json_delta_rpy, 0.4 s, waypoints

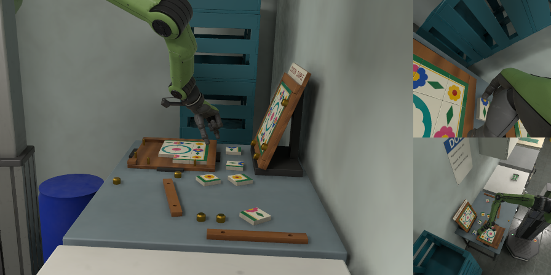R 236 -620 895, -20 -32 -93, 84 -54 1, 42, tips 15 8 124, 15 86 126, 6 43 74, -10 40 66. Base. Camera -1105 -427 1283, 95 -12 -27, -12 -99 3

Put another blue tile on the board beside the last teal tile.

{"arm": {"position": {"x": 9.4, "y": -74.0, "z": 0.7}, "rotation": {"roll": -4.9, "pitch": 3.5, "yaw": 21.9}, "grip": 0.43, "thumb": {"thumb_x": -0.6, "thumb_y": -0.2, "thumb_z": 0.0}, "index": {"index_x": 0.0, "index_y": -0.2, "index_z": 0.0}, "middle": {"middle_x": 0.0, "middle_y": 0.0, "middle_z": 0.1}, "ring": {"ring_x": 0.0, "ring_y": 0.0, "ring_z": -0.5}}}
